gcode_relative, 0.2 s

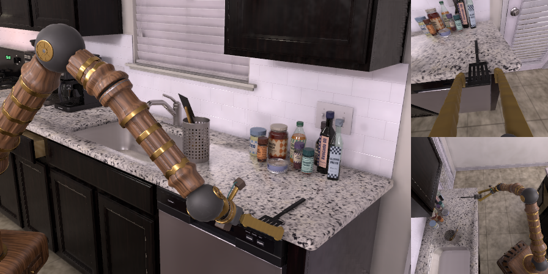R 1017 -16 7, 48 68 -56, 82 -57 0, 97. Camera 981 -1225 684, -11 94 -31, 99 12 1

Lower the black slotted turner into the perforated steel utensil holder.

G91 G1 X1.0 Y1.5 Z-2.4
